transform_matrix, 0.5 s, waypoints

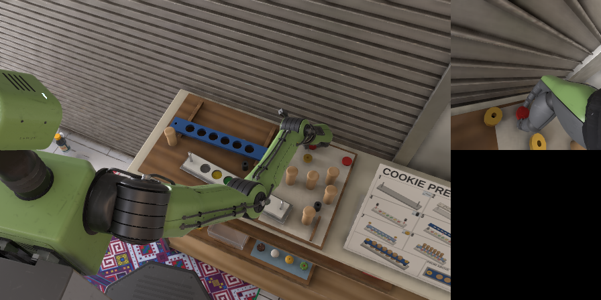R 601 -482 24, 9 5 -99, 56 -83 1, 17, tips 14 22 125, 16 64 125, 6 44 71, -10 40 63. Base. Camera -185 -423 1210, 50 16 -85, 24 -97 -4
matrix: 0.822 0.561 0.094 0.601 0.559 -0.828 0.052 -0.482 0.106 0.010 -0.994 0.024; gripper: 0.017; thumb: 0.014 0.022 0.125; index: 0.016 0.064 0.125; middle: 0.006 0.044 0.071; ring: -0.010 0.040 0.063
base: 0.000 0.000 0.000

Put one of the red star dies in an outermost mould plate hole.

matrix: 0.824 0.558 0.097 0.601 0.556 -0.830 0.050 -0.483 0.108 0.012 -0.994 0.030; gripper: 0.001; thumb: 0.016 0.032 0.123; index: 0.016 0.060 0.124; middle: 0.007 0.044 0.067; ring: -0.010 0.041 0.059
